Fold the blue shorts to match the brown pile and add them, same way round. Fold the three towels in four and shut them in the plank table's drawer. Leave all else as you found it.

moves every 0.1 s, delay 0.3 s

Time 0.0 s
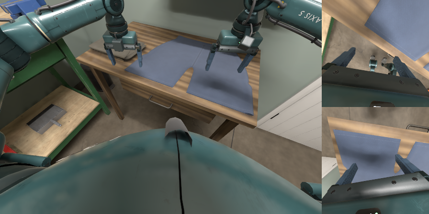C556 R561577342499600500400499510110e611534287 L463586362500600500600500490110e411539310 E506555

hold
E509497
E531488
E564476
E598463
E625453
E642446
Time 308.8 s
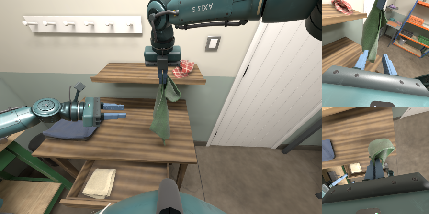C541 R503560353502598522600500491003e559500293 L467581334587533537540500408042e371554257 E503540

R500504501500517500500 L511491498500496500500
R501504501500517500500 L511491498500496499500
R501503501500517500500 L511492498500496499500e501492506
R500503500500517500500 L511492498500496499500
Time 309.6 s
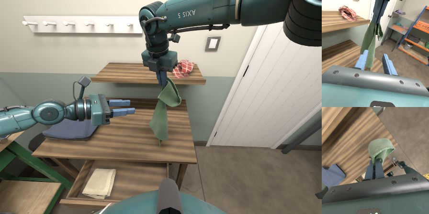C541 R504563354512598518583500444003e551501293 L475573332582532548551500414042e371549261 E503540

R500503501500513500500e497508505 L510495500500497499500
R500502500500512500500 L509495500500497500500
R500502500500511500500 L508495500500497500500
R500502500500510500500 L507495500500497499500
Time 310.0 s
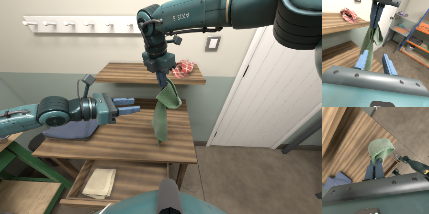C541 R504564354515598515571500429003e548503294 L480571332580531552554500416042e373550264 E503540

R500501500500506500500 L504498500
hold
hold
hold
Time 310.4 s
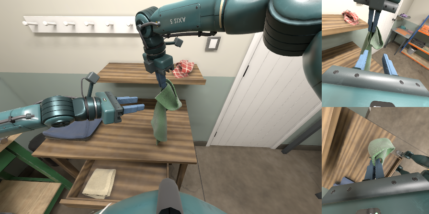C541 R504565354517598513561500421003e547504295 L483569332578531555558500418042e374552266 E503540

hold
hold
hold
hold
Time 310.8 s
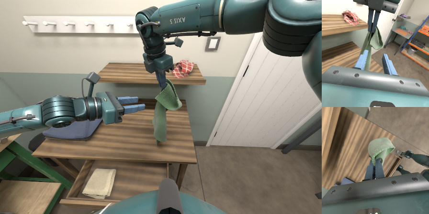C541 R504565354517598513561500421003e547504295 L483569332578530555558500418042e374552266 E503540

hold
hold
hold
hold
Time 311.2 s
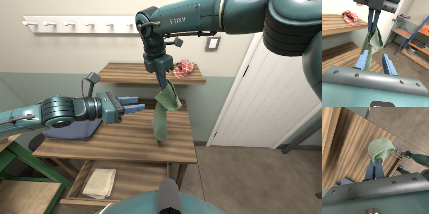C541 R504565354517598513561500421003e547504295 L483569332578530555558500418042e374552266 E503540

hold
hold
hold
hold
hold
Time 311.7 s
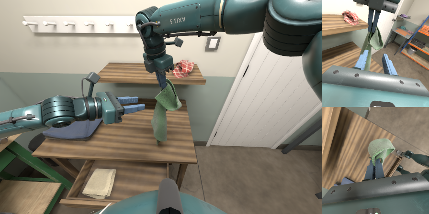C541 R504565354517598513561500421003e547504295 L483569332578530555558500418042e374552266 E503540

hold
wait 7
L501501503502502500500
L502502505503503500497
L502503507504505499500
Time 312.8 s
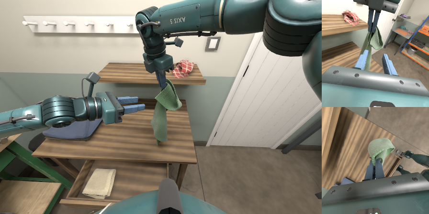C541 R504565354517598513561500421003e547504295 L483569332578530555558500418042e374552266 E503540

L502504507504506499500e501491505
L504504508505507499500e504486510
L504503509506506499500
Re500500500 L502503510505504499500e504498508
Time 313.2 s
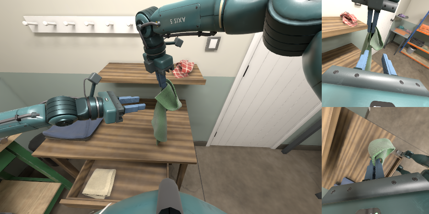C541 R504565354517598513561500421003e547504295 L483570334581528552553503415039e375551268 E503540

Re500500500 L502502508504503499500e503512504
L503503506504504499500e504522503
L504503507505506499500e505526503
L506503508506507499497e508531504
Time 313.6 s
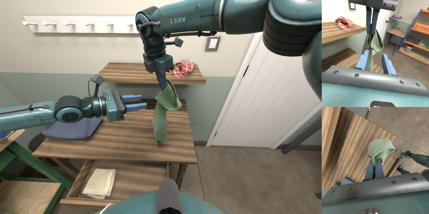C541 R504565354517598513561500421003e547504295 L485572338586522547546509412039e376550271 E503540

L508503509507508499500
L508503509507507498500
L509503509505506498500
L511504509504504499500
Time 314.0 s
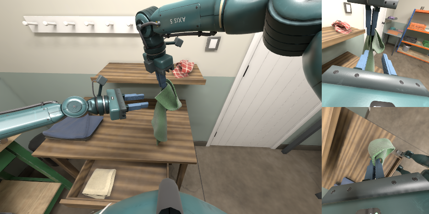C541 R504565354517598513561500421003e547504295 L487573341589519541538514409036e379562273 E503540

L515503509
L519503508
L521502506
L519503505
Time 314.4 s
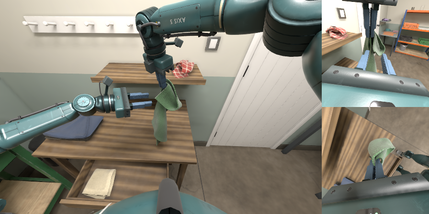C541 R504565354517598513561500421003e547504295 L491575345593514535531520407036e385570277 E503540

L513502504
hold
L501500500
L500500499500500501464
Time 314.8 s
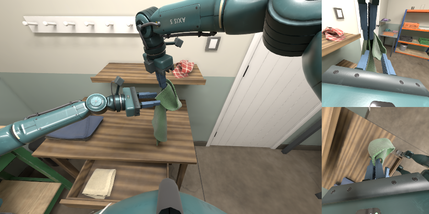C541 R504565354517598513561500421003e547504295 L499576347593514535532520407036e390570283 E503540

hold
hold
hold
hold
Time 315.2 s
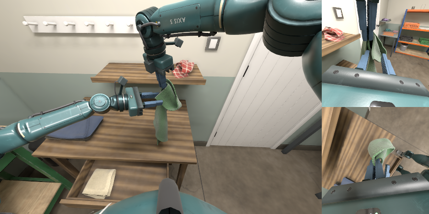C541 R504565354517598513561500421003e547504295 L500576348593515535531521407021e390569284 E503540

hold
hold
hold
hold
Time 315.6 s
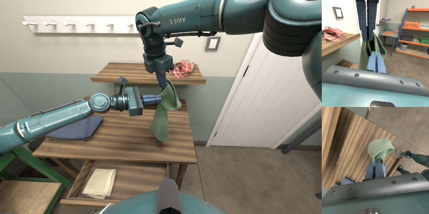C541 R504565354517598513561500421003e547504295 L500576348593515535531521407003e390569284 E503540

hold
hold
hold
hold
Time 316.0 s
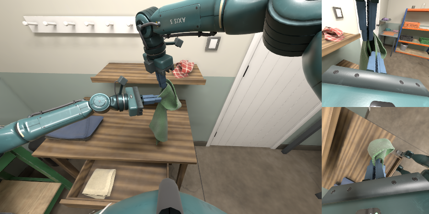C541 R504565354517598513561500421003e547504295 L500576348593515535531521407003e390569284 E503540

hold
hold
hold
hold
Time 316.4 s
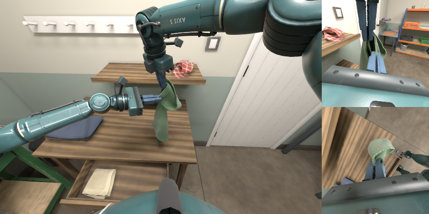C541 R504565354517598513561500421003e547504295 L500576348593515535531521407003e390569284 E503540

hold
hold
hold
hold
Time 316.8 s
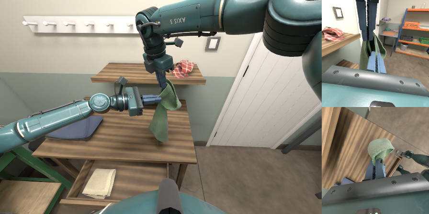C541 R504565354517598513561500421003e547504295 L500576348593515535531521407003e390569284 E503540

hold
hold
hold
hold
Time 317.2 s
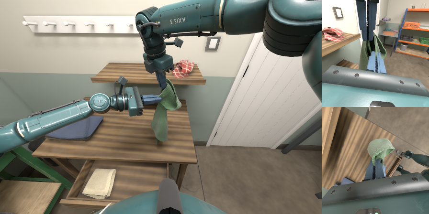C541 R504565354517598513561500421003e547504295 L500576348593515535531521407003e390569284 E503540

hold
hold
hold
hold
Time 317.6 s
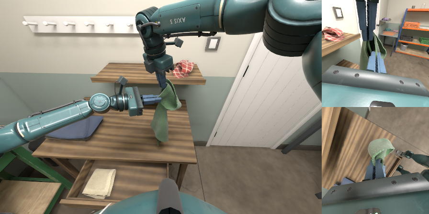C541 R504565354517598513561500421003e547504295 L500576348593515535531521407003e390569284 E503540

hold
R500500500500501500509
hold
R500500500500500500509
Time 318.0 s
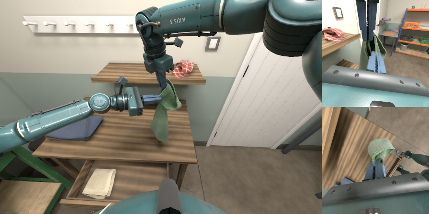C541 R504565354517598513561500421003e547504295 L500576348593515535531521407003e390569284 E503540

hold
hold
hold
hold
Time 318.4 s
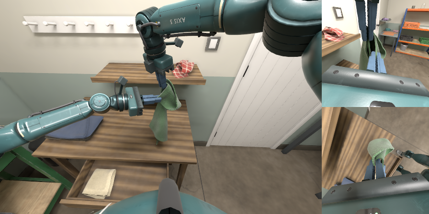C541 R504565354517598513561500421005e547504295 L500576348593515535531521407003e390569284 E503540

hold
hold
L499503500
L498505500
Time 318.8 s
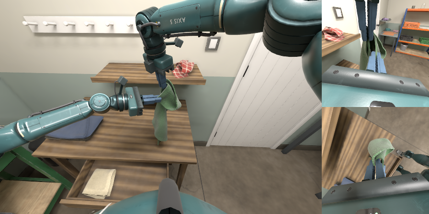C541 R504565354517598513561500421005e547504295 L500576348593515535531521407003e390569284 E503540

L498506500
L498506499
L498506499
L498505499
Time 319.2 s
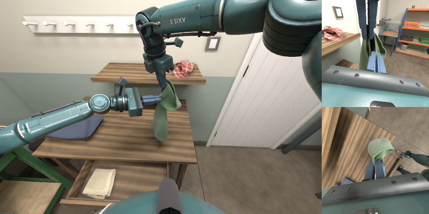C541 R504565354517598513561500421005e547504295 L500577348593515535532521407003e390571283 E503540

L498506499
L498506499
L498507499e499502498
L498507499500500500500e499503497
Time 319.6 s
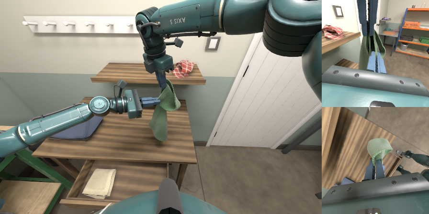C541 R504565354516598513561500421005e547504295 L499579347593515535532521407003e389573282 E503540

L497508499e499503497
L497508498
L497509498
L496509498
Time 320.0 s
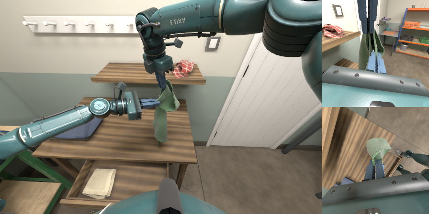C541 R503565354516598512561500421005e547505295 L498581347593514535532521408003e390574281 E503540

L496511498
R500500500500500500500 L500500500500500500500
hold
hold
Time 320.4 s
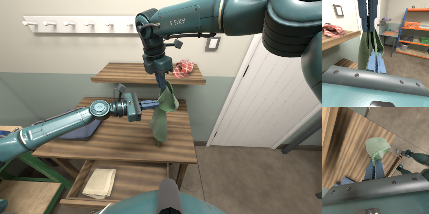C541 R503566354515598512561500421005e547505295 L498583347593513535532521408003e390575280 E503540

hold
L499501499
hold
hold
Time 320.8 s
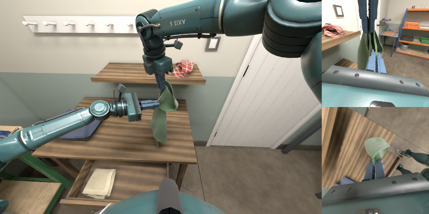C541 R503566354515598512561500421005e547505295 L498582347593513535532521408003e390575280 E503540

hold
hold
hold
hold
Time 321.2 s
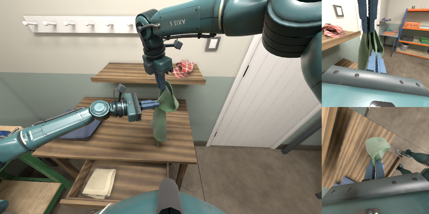C541 R503566354515598512561500421005e547505295 L498582347593513535532521408003e390575280 E503540

hold
hold
hold
hold
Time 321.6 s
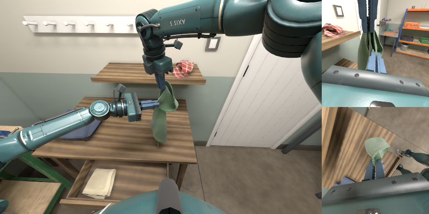C541 R503566354515598512561500421005e547505295 L498582347593513535532521408003e390575280 E503540

hold
hold
hold
hold
hold
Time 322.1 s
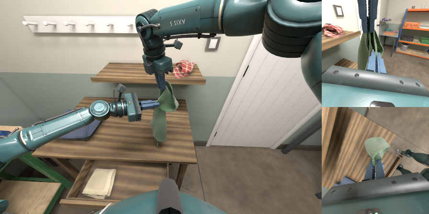C541 R503566354515598512561500421005e547505295 L498582347593513535532521408003e390575280 E503540

hold
hold
hold
hold
hold
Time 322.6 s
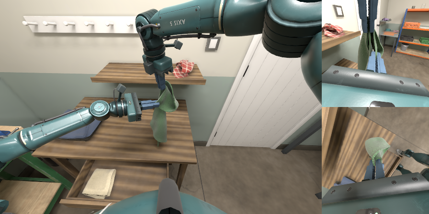C541 R503566354515598512561500421005e547505295 L498582347593513535532521408003e390575280 E503540

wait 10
R501498500500500499509 L499501499499501501500
hold
R501499501500500500509
R501499501
R501499501500500500509
